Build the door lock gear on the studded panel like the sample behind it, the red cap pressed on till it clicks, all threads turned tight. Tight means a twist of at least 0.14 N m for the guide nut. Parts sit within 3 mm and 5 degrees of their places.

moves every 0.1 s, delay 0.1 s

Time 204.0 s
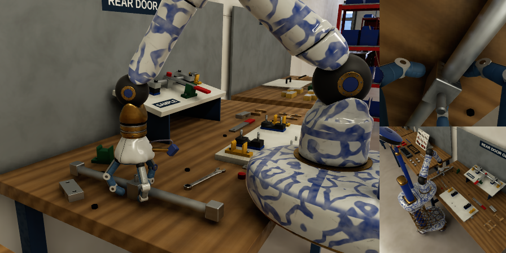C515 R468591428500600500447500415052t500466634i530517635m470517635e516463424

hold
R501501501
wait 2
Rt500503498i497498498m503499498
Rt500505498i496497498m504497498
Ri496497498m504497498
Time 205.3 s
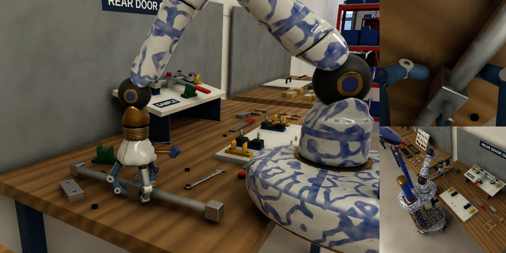C515 R468592429500600500447500415040t500472632i525514633m476513633e515463424

Rt500516491i475486482m524487482
Rt500513493i473487481m526487481
Rt500510495m526489481
hold
R500500500
Ri473491481
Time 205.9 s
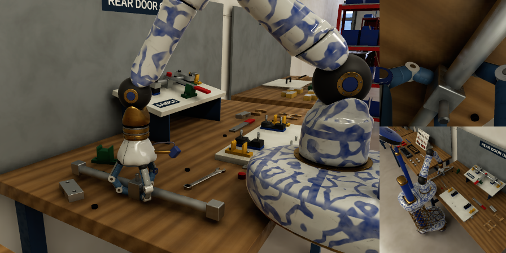C515 R468592429500600500447500415032t500479629i524508632m476508632e515463424

R500501500m527491481
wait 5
Ri473492481
hold
hold
R501497500
R501491500
R500479500t500510494i472493481
R500465500e519482496
R500453500e525477495
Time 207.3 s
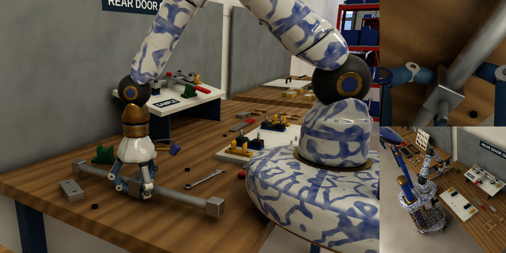C515 R469587429500600500447500415032t500480629i524509633m476509633e520459424

R500442500e529475496
R499439501e531476497
R500441501m528491480
R502442503500501500500m528492480
R506445507500503500500
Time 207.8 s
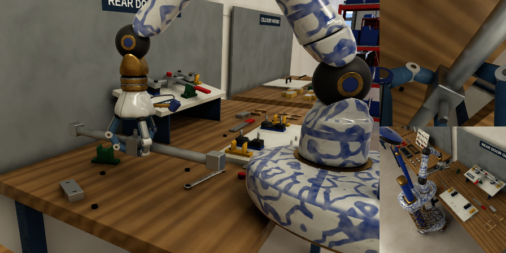C515 R469559429500600500447500415032t500480629i524509633m476509633e536447422

R517459519499508500500
R527474531499513499500
R534488540500516499500
R536496541500517499500
R537501541500517499500
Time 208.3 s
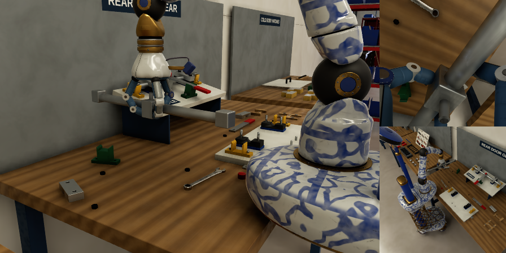C515 R481545443501600499431500428032t500480629i524509633m476509633e550441424

R536501541500518499500
R536500542501518499500
R537500541501517499500
R537500541500517499500
R537500541500517499500
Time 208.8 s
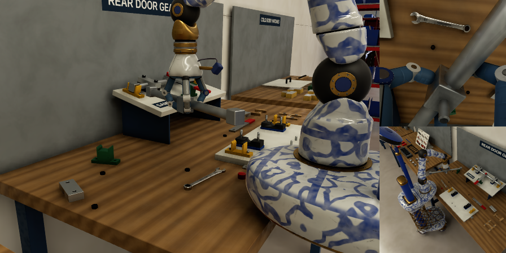C515 R501547464501600499412501453032t500480629i524509633m476509633e557439428

R537500541501517499500i471493480
R537500541501517499500t500508494
R536500541501517499500
R536500541501517499500
R536500541501517498500
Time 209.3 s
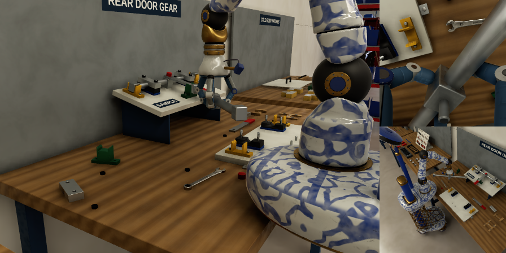C515 R521549486502600498401502484032t500480629i524509633m476509633e559440434

R537499541500517498500
R537500541501517499500
R537500541501517499500e492508520
R537500540501517499500
R536500540501517499500
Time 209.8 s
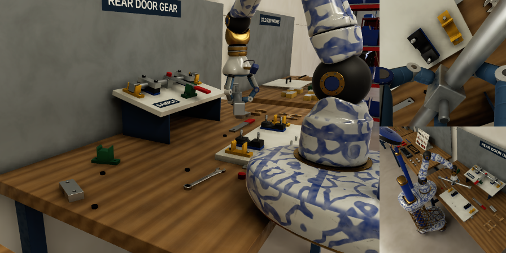C515 R541550508504600497401504516032t500480629i524509633m476509633e555444445

R536500540501517499500
R536501540501517499500
R536506539502516499500m528492480
R533512536502515499500
R524526525501511499500
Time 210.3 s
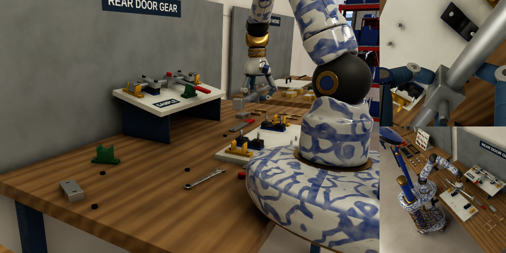C515 R560554529504600497411505545032t500480629i524510633m476509633e554453462

R514537513501506499500
R506533504
R502521499
R500508498m529492479
hold
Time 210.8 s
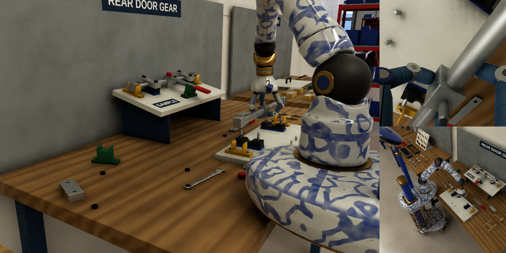C515 R566570534505600497415506552032t500480629i524510633m476509633e553460471

R500497499i471493480
Rt500507495
R500498499
R500504499501499502500
R501512499502499504500
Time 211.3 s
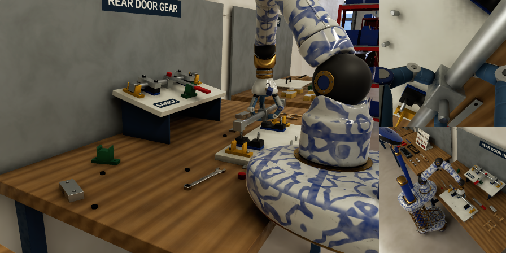C515 R566572534504600498415505552032t500480629i524510633m476509633e553460471

R501517499502499503500
R500518499e498509509
R499515499
R500512499
R501509500m529493479
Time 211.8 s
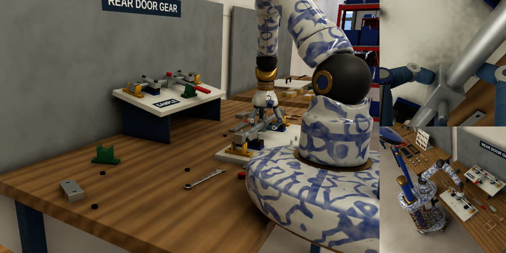C515 R566582534502600500414502551032t500480629i524510633m476509633e554464476

R500509499
R500508499
R500507499
hold
hold
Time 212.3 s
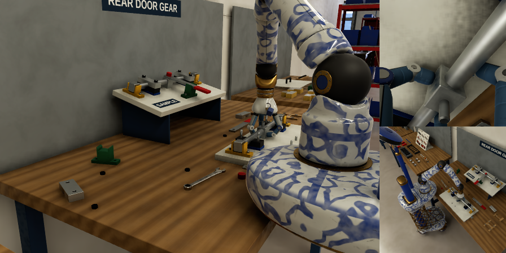C515 R566587534501600500414501551032t500480629i524510633m476509633e553467478

R500499500t500506496
Ri471494481
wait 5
R500502500t500504497i478494487m522493486
R499502501t500501499i493498497m507498497
R498501501t500499500i500500501m500500501
R497501501t500499500i501501500m499501500
R497500501t500498500i502502500m498502500
R497499502t500498500i502502500m498502500
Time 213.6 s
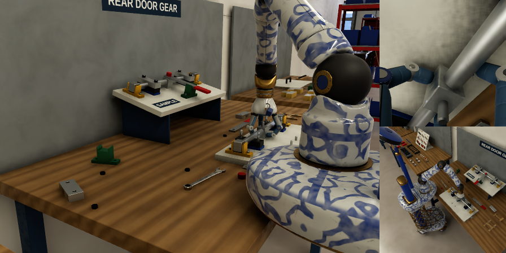C515 R565587534501600500414501551036t500478629i525510633m474509634e553467478

R497499502t500493501i505504500m495505499
R497499501t500489505i505505502m495506502
R498499501t500488506i503505502m497505502
R499498501t500494504
R499499501t500500501
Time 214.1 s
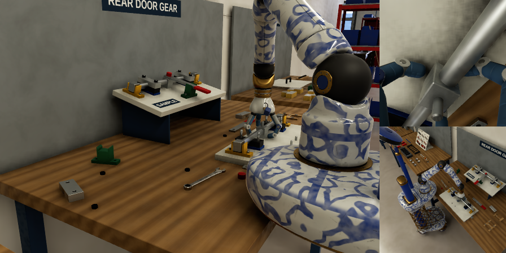C515 R564587535502600500414501551054t500464635i530516635m470516635e553467478

Ri500501500m501501500
Rt500501500
hold
hold
hold
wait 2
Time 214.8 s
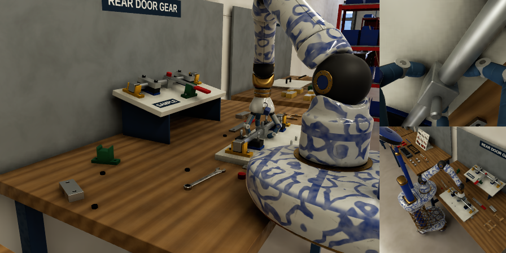C515 R564587535502600500414501551053t500466635i530517635m470517635e552467478

hold
hold
hold
hold
R500483500
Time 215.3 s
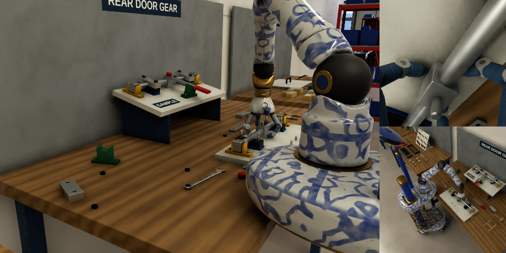C515 R564587535502600500414501551053t500466635i530517635m470517635e552467478

R499466499
R495454496
R488453491499501500500
R476466481499502500500
R464483472500503500500
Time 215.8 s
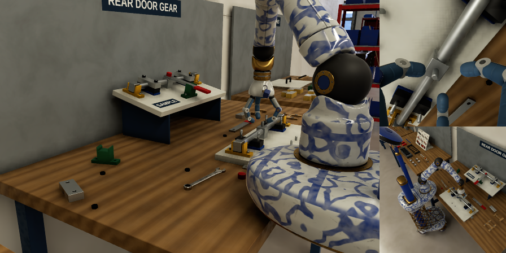C515 R560568533501600500415501552053t500466635i530517635m470517635e552456466

R457496467500504500500
R456501465499504501500e483492474
R456503465499504501500
R456503465500504500500
R456503464500504500500
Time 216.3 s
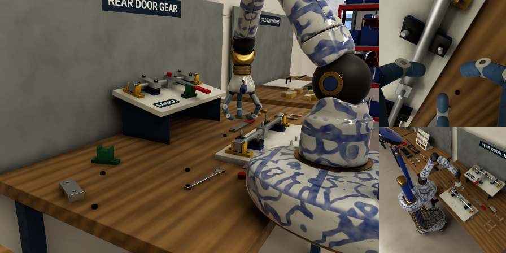C515 R535566513501600500419501559053t500466635i530517635m470517635e544451451

R456503465499504501500
R457503465499504501500
R457504465500504500500
R457503465500504500500
R456503465499504501500
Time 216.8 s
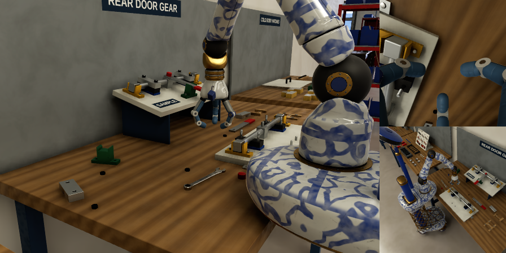C515 R514568496502600500423501564053t500466635i530517635m470517635e536450440

R456503465499504501500
R457503465500504501500
R457503464500504501500
R457503465499504501500e481508479
R456503465499504501500e481510479
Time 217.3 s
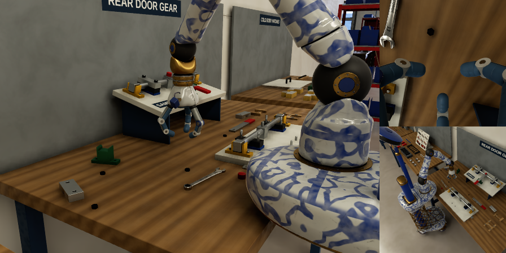C515 R490570477501600500429501570053t500466635i530517635m470517635e527454429

R456504465500503501500
R457504465500504501500
R457503465500504501500
R457503465499504501500
R457503465499504501500
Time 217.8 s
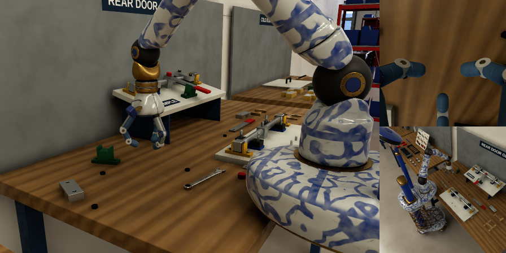C515 R466572459501600500434500575053t500466635i530517635m470517635e517461419

R457503465500504501500
R457503465500504501500
R457503465500504501500
R457504465500504501500
R458508466499503501500
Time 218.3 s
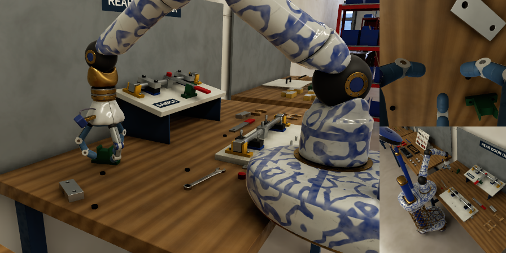C515 R443573440501600500440500580053t500466635i530517635m470517635e507474411

R462512469499503501500
R475515480
R488516491500501501500
R496511498
hold
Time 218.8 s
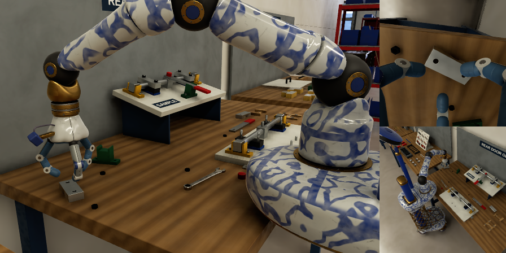C515 R429580429500600500443500582053t500466635i530517635m470517635e501486409

hold
hold
hold
R503507499e499503495
R505515497
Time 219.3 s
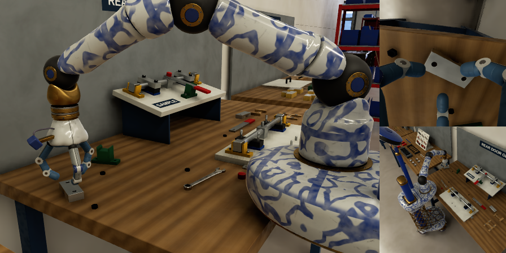C515 R429581429500600500443500582053t500466635i530517635m470517635e501486408

R504517496
R502516497
R501513499
R501510500
R501506501
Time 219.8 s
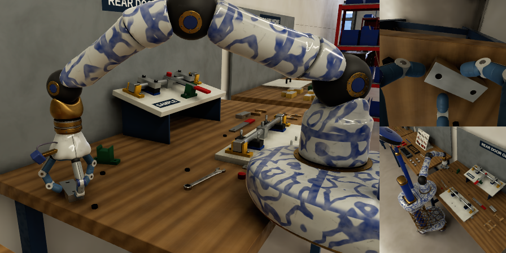C515 R430589427500600500443500582053t500466635i530517635m470517635e499489407

hold
R500500500
hold
Rt500502498i497499497m502499497
Rt500505497i495498497m504498497
R500500500t500504498i496498498m504498498
Ri496498499m504498499
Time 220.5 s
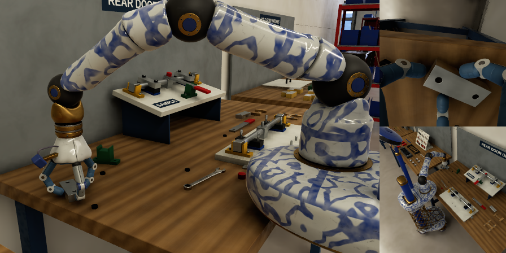C515 R430590427500600500443500582046t500469633i527516633m473516633e499490407

Rt500501500i496497500m504497500
Rt500501500i500499500m504497500
Rt500502500i501500500m499500500
Rt500506500m499501500
Rt500504498i494497497m506497497
Rt500506497i489494495m511494495
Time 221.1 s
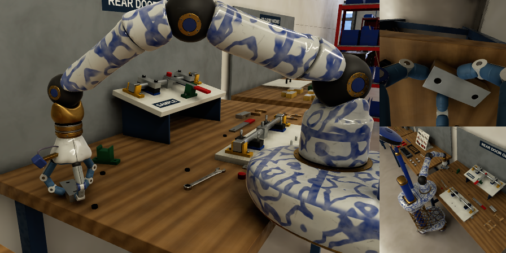C515 R430591427500600500443500582041t500474633i526514633m475514633e499490407

Rt500506496i488494494m513493493
R500500500t500505498i490496496m510496495
Rt500504498
R500501500
hold
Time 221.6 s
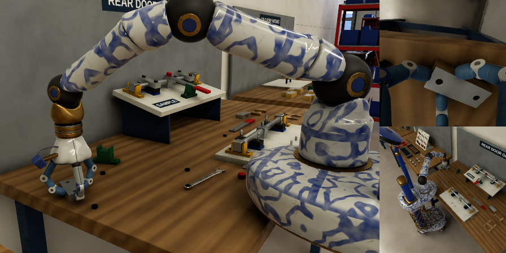C515 R430591427500600500443500582037t500475632i525512632m476512632e499490407

hold
hold
Rt500505498i488496495m511496495
Rt500506497i487496494m513495494
Rt500507497i486495493m514494493
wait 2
R500493501t500506497
R503485502
R514482511500499500500t500503499i490497496m511496495
R527483521500497500500
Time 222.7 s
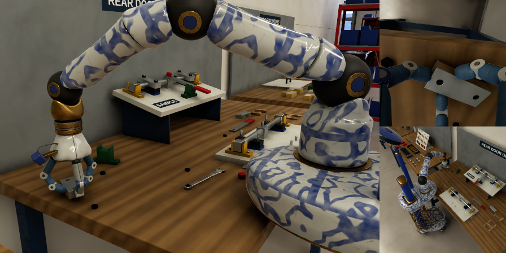C515 R431587428500600500443500582036t500476631i524512632m476512633e501485407

R537487528500496500500t500504498i488497494m512496493
R541491531500496500500t500505498i487496493m514495492
R543492532500496499500i486495492m515494491
R543493532500496499500
R542493532500496499500
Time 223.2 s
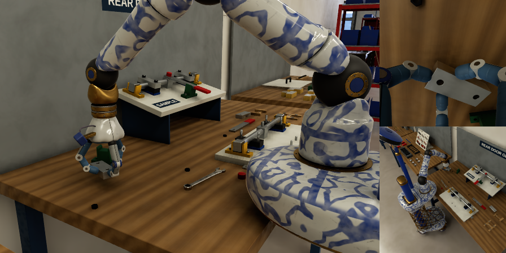C515 R454581445499600499437500577036t500476631i524512632m476512633e511468415

R542493532501496499500
R543493532501496499500e517481514
R543493532500496499500e517483515
R542493532500496499500
R542493533500497500500
